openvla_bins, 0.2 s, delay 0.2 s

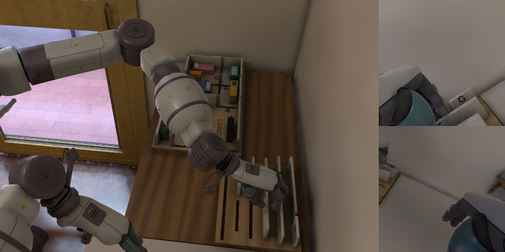R -166 271 859, 0 72 69, 93 26 -27, 119, tips 21 -14 152, 30 130 154, 6 130 155. L 227 223 1130, 32 70 64, -94 15 31, 17, tips 21 -39 153, 30 -77 155, 6 -76 154. Base. Camera 1042, 0 -72 -70

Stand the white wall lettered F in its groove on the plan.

128 128 128 128 128 128 255 128 128 128 128 128 128 128 128 128 128 132 133 127 127 129 35 128 128 128 128 128 128 128 128 128 128 128 128
